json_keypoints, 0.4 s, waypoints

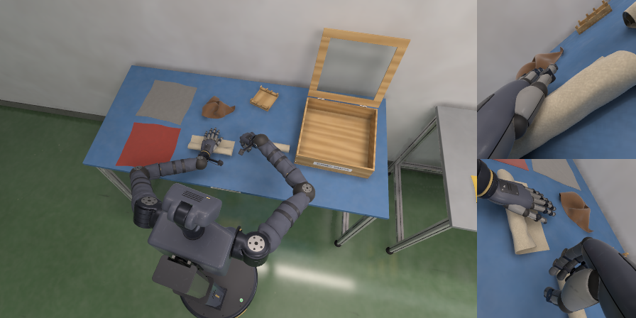R 608 -8 952, 0 0 -100, 60 80 0, 18, tips 15 30 125, 21 63 125, 4 64 125, -12 63 122, -28 66 109. L 625 198 826, 43 5 -90, -90 -10 -43, 29, tips 56 -104 74, 27 -143 97, 4 -153 102, -17 -145 98, -40 -123 85. Base. Camera -147 -277 2341, 43 18 -88, 33 -94 -4
{"right": {"points": [608.1, -7.9, 1072.1, 596.7, -22.7, 952.0, 619.5, 7.7, 952.1], "thumb": [15.2, 30.3, 124.6], "index": [20.9, 63.1, 125.4], "middle": [3.7, 63.6, 125.0], "ring": [-12.3, 63.5, 121.9], "little": [-27.6, 65.7, 109.3]}, "left": {"points": [573.1, 191.7, 934.1, 602.5, 195.3, 815.2, 646.8, 200.2, 836.6], "thumb": [56.4, -103.7, 74.3], "index": [26.9, -143.2, 97.2], "middle": [4.3, -153.0, 101.9], "ring": [-17.3, -144.6, 97.9], "little": [-40.1, -123.1, 85.1]}, "base": [0.0, 0.0, 0.000]}

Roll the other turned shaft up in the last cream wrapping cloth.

{"right": {"points": [608.5, -7.8, 1071.8, 597.0, -22.6, 951.7, 619.8, 7.7, 951.8], "thumb": [15.1, 30.4, 124.7], "index": [20.9, 63.0, 125.4], "middle": [3.7, 63.1, 125.4], "little": [-27.5, 65.4, 109.3]}, "left": {"points": [576.0, 191.9, 930.9, 605.7, 196.1, 812.1, 649.9, 200.9, 833.6], "thumb": [55.4, -103.7, 74.3], "index": [26.8, -142.7, 97.9], "ring": [-17.1, -144.3, 98.1], "little": [-40.0, -123.1, 85.2]}, "base": [-0.1, 0.0, 0.000]}
